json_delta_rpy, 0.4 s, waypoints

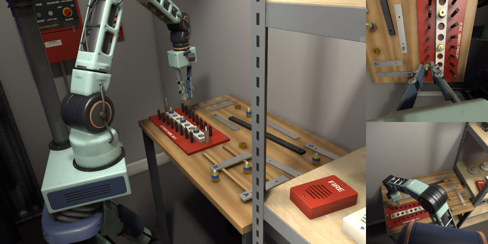R 386 337 114, 1 0 -100, -90 -44 -1, 20. Base. Camera 109 -840 577, 19 88 -44, 96 -25 -10

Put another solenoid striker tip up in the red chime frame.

{"arm": {"position": {"x": -54.4, "y": 8.8, "z": -36.8}, "rotation": {"roll": 0.1, "pitch": 0.5, "yaw": 0.5}, "grip": 0.08}}
